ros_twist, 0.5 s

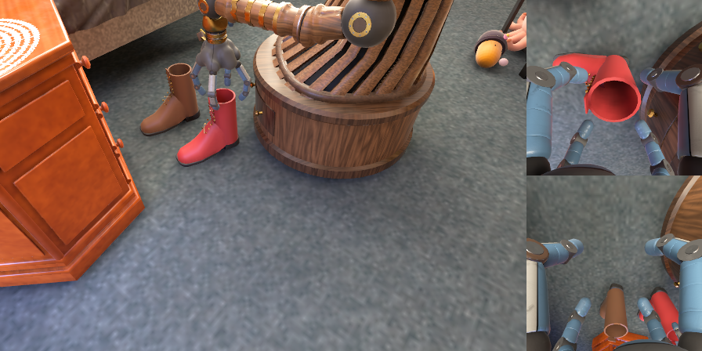R 354 -325 311, 0 0 -100, 0 100 0, 124, tips 0 -72 179, 72 0 179, 0 72 179, -72 0 179. L 408 57 222, 0 0 -100, -33 -94 0, 109, tips 0 64 179, 64 0 179, 0 -64 179, -64 0 179. Camera 400 989 867, -9 -65 -75, -99 13 1

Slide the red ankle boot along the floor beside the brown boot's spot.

right_twist: {linear: {x: 0.000, y: 0.000, z: 0.000}, angular: {x: 0.00, y: 0.00, z: 0.00}}
right_gripper: {position: 0.125}
right_thumb: {thumb_x: 0.000, thumb_y: 0.000, thumb_z: 0.000}
right_index: {index_x: 0.000, index_y: 0.000, index_z: 0.000}
right_middle: {middle_x: 0.000, middle_y: 0.000, middle_z: 0.000}
right_ring: {ring_x: 0.000, ring_y: 0.000, ring_z: 0.000}
left_twist: {linear: {x: -0.001, y: 0.000, z: -0.107}, angular: {x: 0.00, y: 0.00, z: 0.00}}
left_gripper: {position: 0.089}
left_thumb: {thumb_x: 0.000, thumb_y: -0.018, thumb_z: -0.003}
left_index: {index_x: -0.024, index_y: 0.000, index_z: -0.005}
left_middle: {middle_x: 0.000, middle_y: 0.024, middle_z: -0.005}
left_ring: {ring_x: 0.024, ring_y: 0.000, ring_z: -0.005}
